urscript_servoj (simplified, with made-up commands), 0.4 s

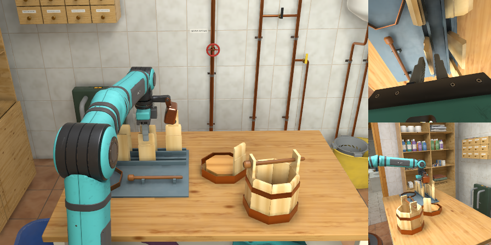R joints 2 9 90 0 80 84, 755 -25 128, 0 -1 -100, 100 7 0, 22. Camera -487 -275 829, 89 8 -46, 8 -100 -2
servoj([0.0341, 0.1650, 1.5671, -0.0058, 1.4032, 1.4639])
rq_move(204)

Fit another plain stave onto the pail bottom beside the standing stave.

servoj([0.0333, 0.1653, 1.5591, -0.0045, 1.4117, 1.4654])
rq_move(255)
